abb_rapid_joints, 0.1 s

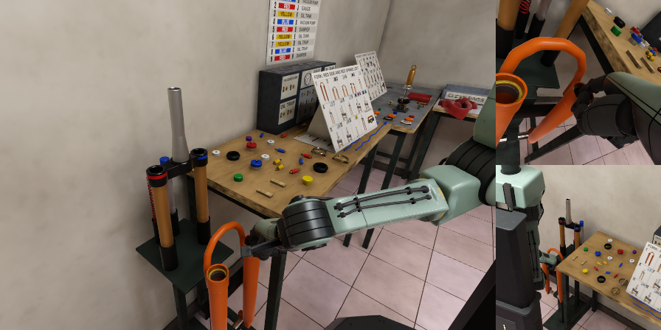R joints -38 -6 91 -37 -87 94, 431 118 106, 0 0 -100, 59 -81 0, 0, tips 41 94 111, 37 132 145, 7 49 77, -13 45 71. Torso joints 715. Base. Camera 300 551 622, 35 -80 -48, -91 -42 3
MoveAbsJ [-38.0,-5.7,90.9,-37.1,-87.3,94.4], vmax, fine, tool0;
g_MoveTo 0.0;
Set_thumb [41.1,94.5,111.2];
Set_index [37.5,131.8,145.5];
Set_middle [6.9,48.6,77.1];
Set_ring [-13.2,45.1,70.8];
Set_torso [715.1];
Set_base [0.0,0.0,0.0];

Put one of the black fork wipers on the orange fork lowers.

MoveAbsJ [-39.0,-5.6,91.4,-37.0,-88.5,94.9], vmax, fine, tool0;
Set_thumb [41.0,93.4,112.8];
Set_index [37.0,132.6,145.0];
Set_middle [6.9,48.7,77.0];
Set_ring [-13.2,45.1,71.0];
Set_base [-0.1,0.0,0.0];
